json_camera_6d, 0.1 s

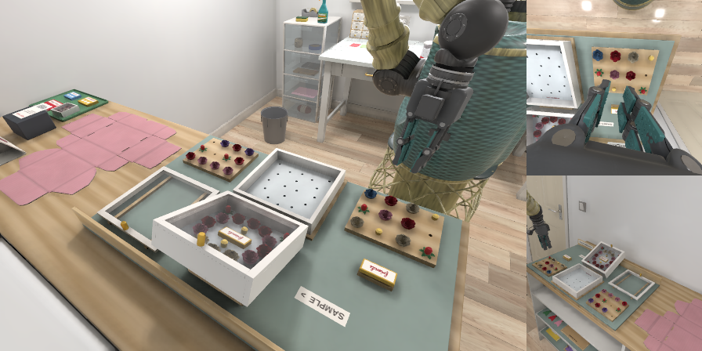R 300 -36 550, -11 83 54, 69 46 -57, 25. Base. Camera 528, -4 -77 -64
{"arm": {"position": [0.300, -0.036, 0.550], "rotation": [0.720, -0.309, 0.622, 0.686, 0.456, -0.567], "gripper": 0.025}, "base": [0.000, 0.000, 0.000]}

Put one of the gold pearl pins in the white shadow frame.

{"arm": {"position": [0.337, -0.008, 0.561], "rotation": [0.732, -0.223, 0.644, 0.659, 0.470, -0.587], "gripper": 0.020}, "base": [0.000, 0.000, 0.000]}
